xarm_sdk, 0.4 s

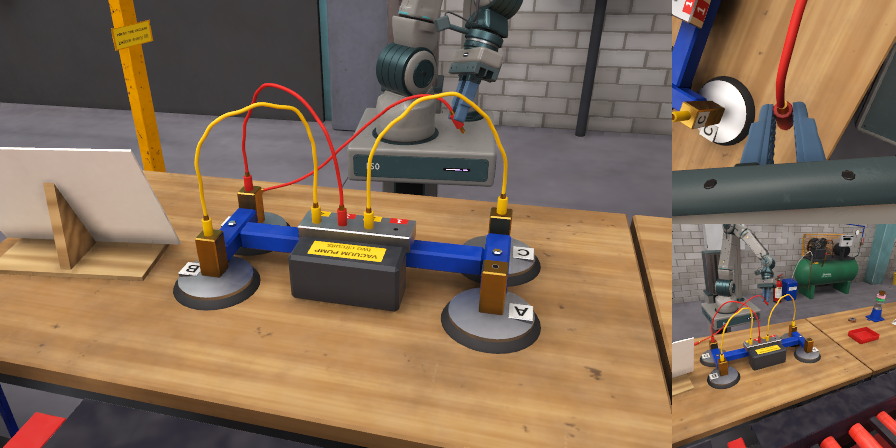R 392 129 206, 40 -27 -88, -87 -42 -26, 15. Base. Camera 1528 135 606, -85 -19 -49, -19 98 -4
arm.set_servo_cartesian([392.0, 128.8, 206.1, -163.5, -23.8, -70.8])
arm.set_gripper_position(112)
base.move(0.0, 0.0, 0.0)

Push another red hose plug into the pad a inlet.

arm.set_servo_cartesian([431.1, 144.5, 202.4, -168.9, -38.8, -64.7])
arm.set_gripper_position(2)
base.move(0.1, 0.0, 0.0)
